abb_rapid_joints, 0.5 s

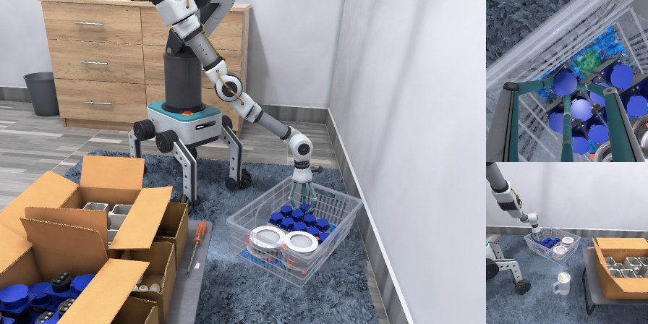R joints 54 -21 -49 30 1 -50 110, 593 159 70, 11 9 -99, 52 -85 -2, 32, tips 0 -34 199, 13 13 200, -12 8 198. Torso joints 10. Base. Camera 1321 -1021 915, -61 67 -42, 72 69 4
MoveAbsJ [53.6,-20.6,-49.1,29.5,0.7,-50.0,110.4], vmax, fine, tool0;
g_MoveTo 31.6;
Set_thumb [0.0,-33.8,199.3];
Set_index [13.1,13.2,200.1];
Set_middle [-11.9,7.7,198.4];
Set_torso [9.8];
Set_base [0.0,0.0,0.0];

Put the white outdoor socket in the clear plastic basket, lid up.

MoveAbsJ [53.8,-20.6,-49.2,28.6,0.8,-49.4,110.4], vmax, fine, tool0;
g_MoveTo 16.6;
Set_thumb [0.0,-27.6,199.6];
Set_index [12.5,-3.6,196.5];
Set_middle [-19.8,9.5,202.5];
Set_base [-0.2,0.0,0.0];
